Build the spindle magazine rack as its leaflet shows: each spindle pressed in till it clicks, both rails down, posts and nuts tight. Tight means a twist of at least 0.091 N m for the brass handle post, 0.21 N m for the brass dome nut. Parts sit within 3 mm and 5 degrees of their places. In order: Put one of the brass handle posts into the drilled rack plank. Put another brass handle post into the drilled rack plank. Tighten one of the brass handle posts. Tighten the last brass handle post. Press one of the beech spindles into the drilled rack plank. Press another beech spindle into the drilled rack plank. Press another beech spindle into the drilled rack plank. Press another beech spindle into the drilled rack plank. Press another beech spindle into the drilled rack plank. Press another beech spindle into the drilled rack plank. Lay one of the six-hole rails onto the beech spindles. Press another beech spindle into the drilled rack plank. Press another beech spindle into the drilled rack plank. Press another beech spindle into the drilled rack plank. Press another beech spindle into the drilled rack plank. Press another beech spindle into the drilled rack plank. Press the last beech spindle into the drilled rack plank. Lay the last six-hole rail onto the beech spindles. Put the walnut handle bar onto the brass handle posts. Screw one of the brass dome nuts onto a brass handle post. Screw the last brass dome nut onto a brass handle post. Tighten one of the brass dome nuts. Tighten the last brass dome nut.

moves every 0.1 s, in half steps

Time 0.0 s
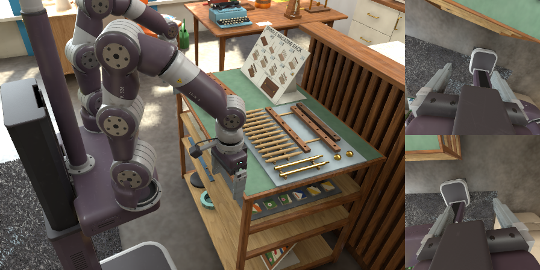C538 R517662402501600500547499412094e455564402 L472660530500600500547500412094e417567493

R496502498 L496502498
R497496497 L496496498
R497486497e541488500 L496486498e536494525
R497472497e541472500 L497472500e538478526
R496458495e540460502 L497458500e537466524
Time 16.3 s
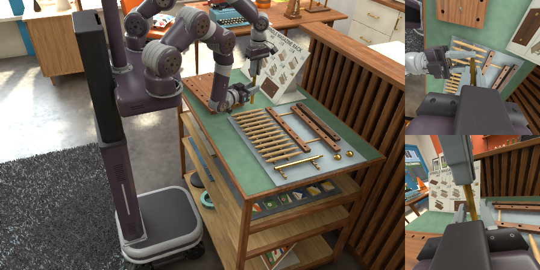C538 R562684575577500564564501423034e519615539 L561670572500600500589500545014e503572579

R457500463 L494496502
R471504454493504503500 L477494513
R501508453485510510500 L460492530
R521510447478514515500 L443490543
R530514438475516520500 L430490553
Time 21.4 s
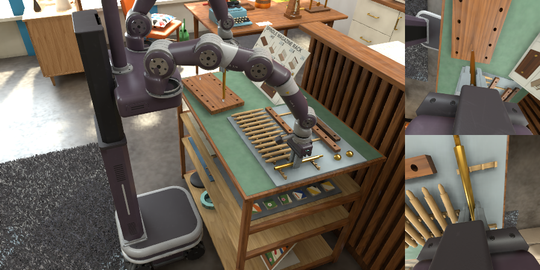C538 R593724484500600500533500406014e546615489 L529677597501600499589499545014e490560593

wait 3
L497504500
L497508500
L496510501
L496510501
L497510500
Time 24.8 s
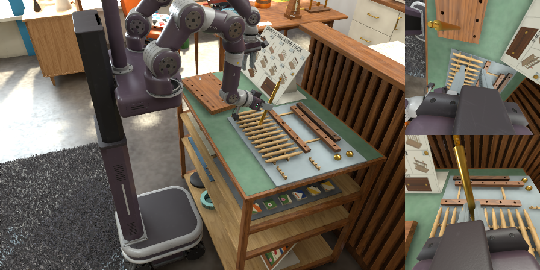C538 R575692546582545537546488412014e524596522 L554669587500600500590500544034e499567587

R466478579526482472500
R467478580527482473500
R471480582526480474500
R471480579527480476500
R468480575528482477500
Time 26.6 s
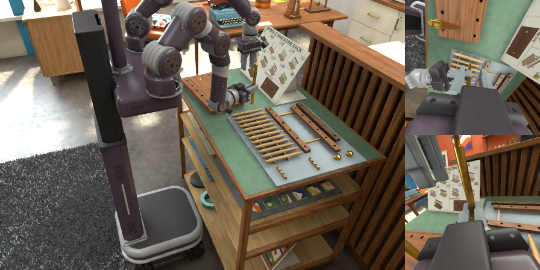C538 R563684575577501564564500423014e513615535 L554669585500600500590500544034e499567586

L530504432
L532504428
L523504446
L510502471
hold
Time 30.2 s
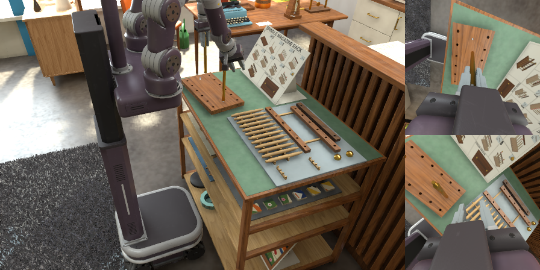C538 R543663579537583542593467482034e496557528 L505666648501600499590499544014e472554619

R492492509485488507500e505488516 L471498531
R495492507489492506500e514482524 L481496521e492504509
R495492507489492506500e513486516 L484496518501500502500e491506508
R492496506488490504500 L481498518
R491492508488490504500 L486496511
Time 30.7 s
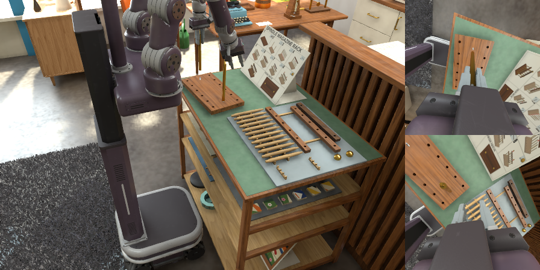C538 R541662582529590534595471495034e497554531 L500666655500600499590500544014e469554623

R488494510489488506500
R488496510489488509500
R490494510488488507500
R489492512483484508500
R483490517479478512500
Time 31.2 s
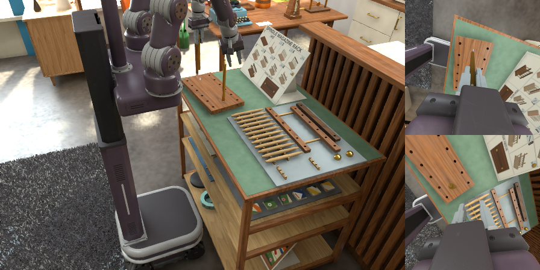C538 R539661585520595525597477509034e498554534 L499666656500600500590500544014e469554623

R479490519476476514500
R478490520474474516500
R479492519476474514500
R477494519477474516500
R473496524482476512500
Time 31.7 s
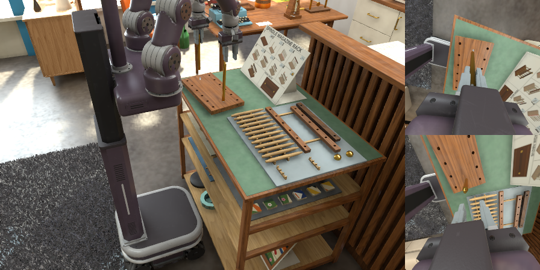C538 R534659591505600507594493532034e500559543 L499666656500600500590500544014e469554623

R468496533488480507500
R471496528495486504500
R484498513
L497496497
hold
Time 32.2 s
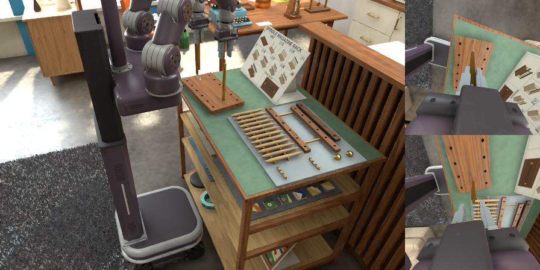C538 R529659597500600500590500545034e499562547 L499666656500600500590500544014e469554623

hold
hold
hold
R497498497
L499496496
hold
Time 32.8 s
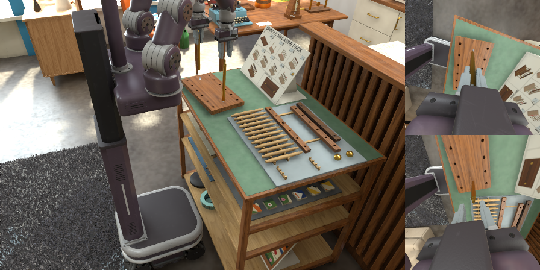C538 R529659597499600500590500544034e499562547 L499666656500600500590500544014e468554623

R499498496
hold
R497506497500500500496 L500504497
R500534500 L505530496
R500562503500498497500 L509552495
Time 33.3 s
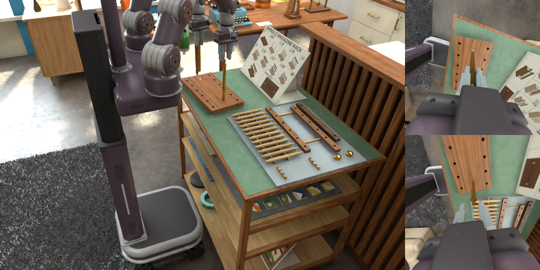C538 R529663597500600500590500545030e499564548 L500670655500600500590500544014e470556624

R501570504 L507552497
R500560503 L502532496
R499554498 L498514494502500499500
R497544497
R497524497
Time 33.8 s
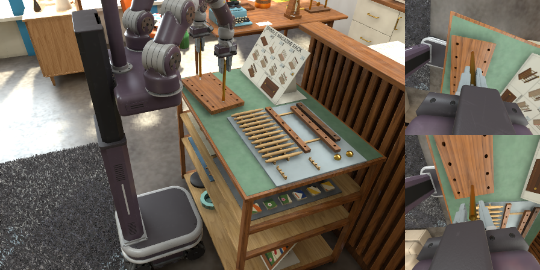C538 R529678598500600500589500545030e502573554 L500677655500600500590499544014e473561627

L499496498
hold
R500498497
hold
hold
R497500497 L497500497
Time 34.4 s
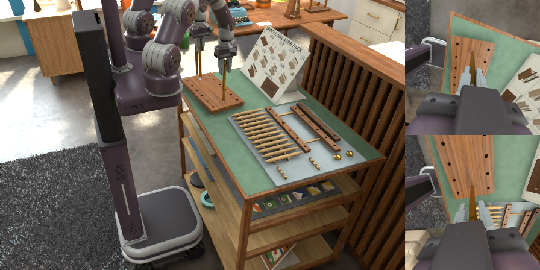C538 R529679598501600500589499545030e502573554 L500677655500600500590500544014e473561627

R499504498 L497504497
R499504498 L497508497
L497510497
L497510497
L497508497
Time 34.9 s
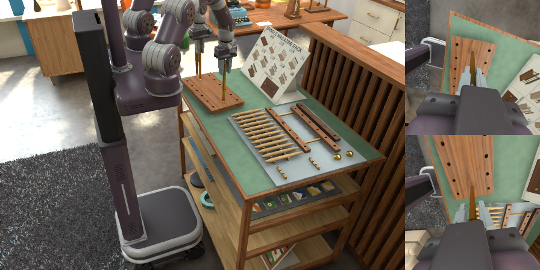C538 R529679598501600500589499545030e502574554 L500680655500600500590500544014e474562628

L499504498
hold
hold
R499500498500544500470 L499498496500544500500
R499500498500588500500 L499498496500588500500
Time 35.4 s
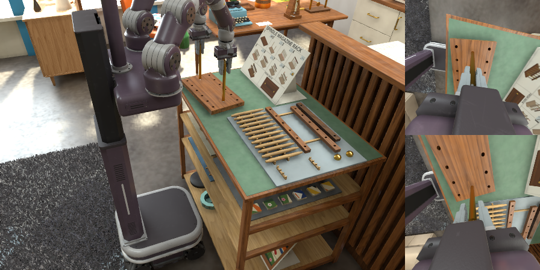C538 R529680598500600500597500526014e502574554 L500680655500600500597500525014e474563628

R499498496500608500500 L497498497500608500500
R499498496500606500500 L497498497500606500500
R500498497500610500500 L497498497500608500500
R500498497499610498500 L497498497501608502500
R500498497499608498500 L497498497501608502500
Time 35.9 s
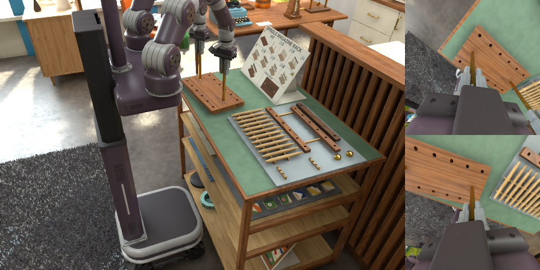C538 R529680598500600500575500434014e502574554 L500680655500600500575500434014e474563628

R501498494499608498500 L497498497501610502500
R501498494499610498500 L497498497501610502500
R501498494499610498500 L497498497501610502500
R501498494497610500500 L497498497501610502500
R501498494497606500500 L497498497501608502500
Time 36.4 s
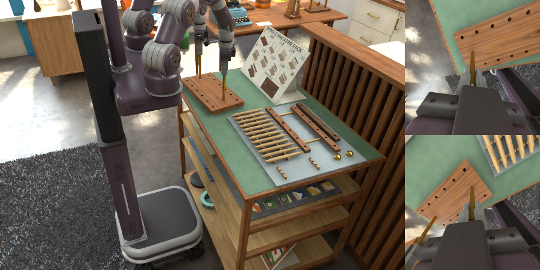C538 R529680598500600500487500401014e502574554 L500680655501600500486500401014e474563628

R501498494497606500500 L497498497501608502500
R501498494497610500500 L497498497501608502500
R501498494497608500500 L497498497501606502500
R501498494497610500500 L497498497501610502500
R501498494497608500500 L499498498501608502500
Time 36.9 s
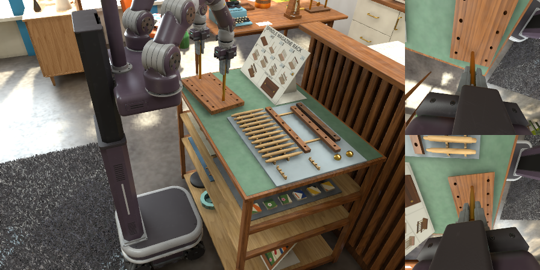C538 R529680598500600501410500456014e502574554 L500680655500600499410500457014e474563628

R499498493497608500500 L499498498503608500500
R499498493497610500500 L497498497503610500500
R499498493498600501510 L499500498503600500510
R499498493498564501500 L499500498503564500500
R499498493498512501500 L499500498503514500500
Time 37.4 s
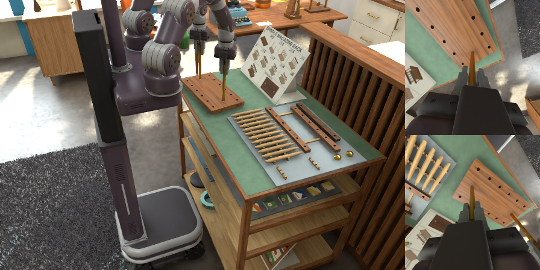C538 R529680598500600501405500531014e502574554 L500681655500600500405500532024e474563628

R499498493498454501500 L499496496502458499500
R499498493498410501500 L499496496502414499500
R499498493498388501500 L497498497500392500500
R499498496498382501500 L499498498500388500500
R499498498498384501500 L499498498500390500500
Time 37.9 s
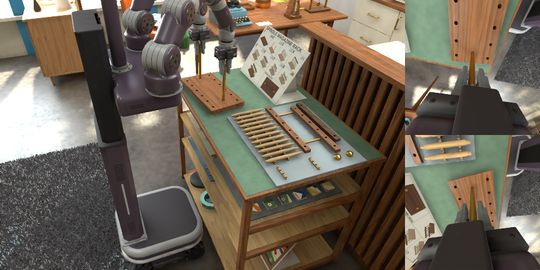C538 R529680598500600500414500450024e503574554 L500680655500600500412500453024e474563628

R497498497500386500500 L499498498500390500500
R497498497501386502500 L499498498500390500500
R497498497501386502500 L499498496500388500500
R500498497500386500500 L499498496502390499500
R500498497500386500500 L499498498502392499500
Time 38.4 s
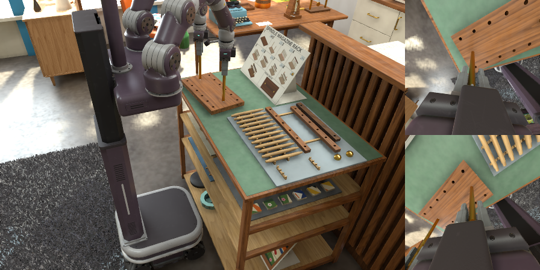C538 R529680598500600500500500400024e502575554 L500681655500600500492500400024e474563628

R497498497500386500500 L499496498500390500500
R497498497501388502500 L499496498499390498500
R499498498501386502500 L499498496499390498500
R500498497500384500500 L499498496500388500500
R499498496500386500500 L497498497500390500500
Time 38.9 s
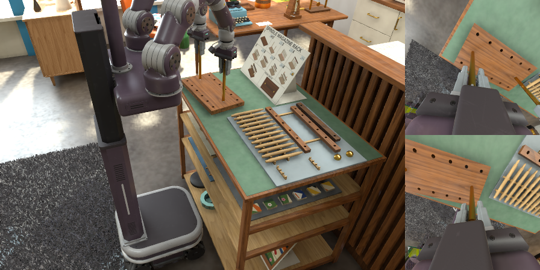C538 R529680598500600500586500448024e502575554 L500680655500600500579500439024e474563628

R497498497500384500500 L499498498502390499500
R499498498501384502500 L499498498502388499500
R499498498501386502500 L500498497500390500500
R500498497500386500500 L499498496499388498500
R497498497502386499500 L497498497500390497500
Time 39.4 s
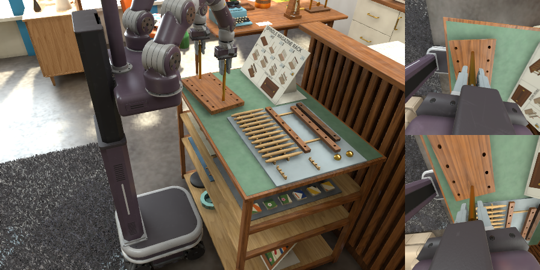C538 R529680598500600500588500547024e502575554 L500681655500600500594500534024e474564628

R497498497500384500500 L497498497502388499500
R497498497500384500500 L499496498500388500500
R499500498501386502500 L499498498500390500500
R499498498501386502500 L499498498502390499500
R500498497501386502500 L499498496502390499500
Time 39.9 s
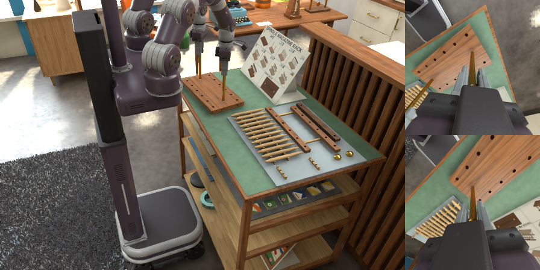C538 R529680598500600500503500600024e502575554 L500681655500600501521499598024e474564628

R499498496503384500500 L499496496500390500500
R499498496502386499500 L497498497500390500500
R497498497502392499500 L499498498502396499500
R499498498500432500500 L499498498502434499500
hold
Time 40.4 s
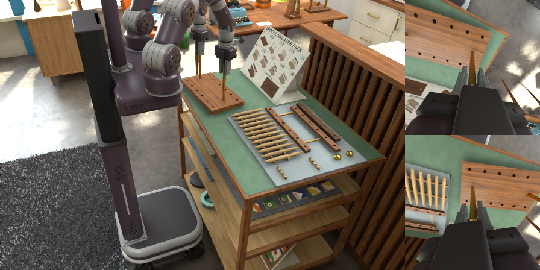C538 R529680598500600500429500570024e502575554 L500681655500600500445500584024e474564628

hold
hold
R497498497500546500476 L500498497500546500476
R497498497500592500500 L500498497500592500500
R499498496500616500500 L499496498500616500500
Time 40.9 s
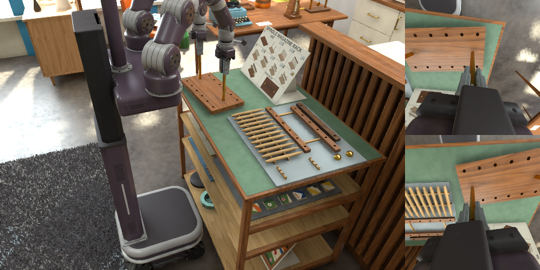C538 R529680598500600500464500593014e502575554 L500681655500600500484500599014e474564628

R499498496500616500500 L499496498501616502500
R499498496500616500500 L499496498501616502500
R499498496499616498500 L499496498501616502500
R499498496499614498500 L499496498501614502500
R499498496499614498500 L499496498501614502500
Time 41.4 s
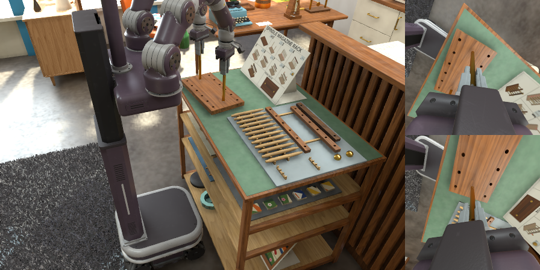C538 R529680598500600501554499584014e502574554 L500681655500600500570500571014e474564628

R499498496497614500500 L499496498503614500500
R499498496497614500500 L499496498503614500500
R499498496497614500500 L499496498501614502500
R499498496497616500500 L499496498501616502500
R499498496497614500500 L499496498502614499500
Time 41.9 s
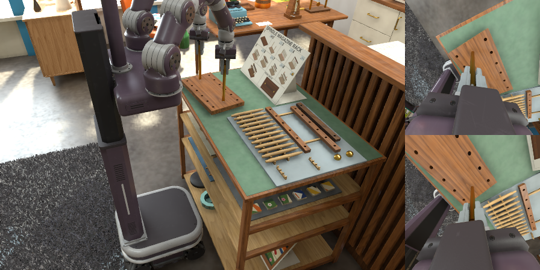C538 R529680598500600501599500486014e502574554 L500681655500600499594500466014e474564628

R499498496497614500500 L499496498502616499500
R499498496497616500500 L500496497503616500500
R499498496497614500500 L499496498503614500500
R499498496498614501500 L499496498500614500500
R499498496498614501500 L499496498501614502500
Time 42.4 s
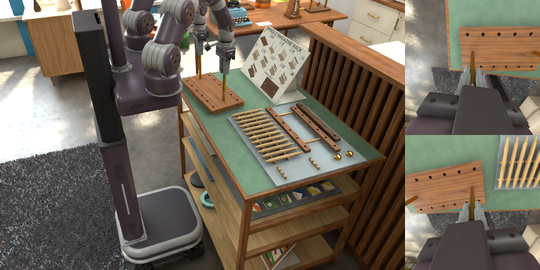C538 R529680598501600501538500407014e502575554 L500681655500600500518500402014e474564628

R499498496498614501500 L499496498500614500500
R499498496498614501500 L499496498500616500500
R499498496498614501500 L499496498501614502500
R499500496498616501500 L499496498501616502500
R499500496498616501500 L499496498500616500500
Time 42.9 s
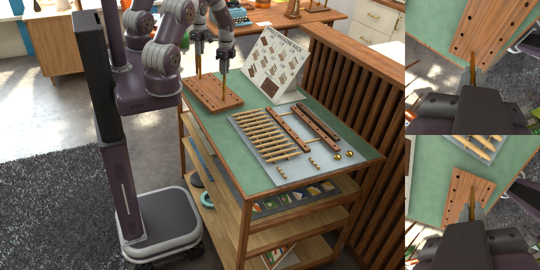C538 R529680598501600500440500420014e502575554 L500681655500600500424500435014e474564628

R499500496498614501500 L499496498500614500500
R499500496498616501500 L499496498501616502500
R499498496498616501500 L499496498501616502500
R499500496500616500500 L499496498501616502500
R499500496500608500510 L499496498503608500510
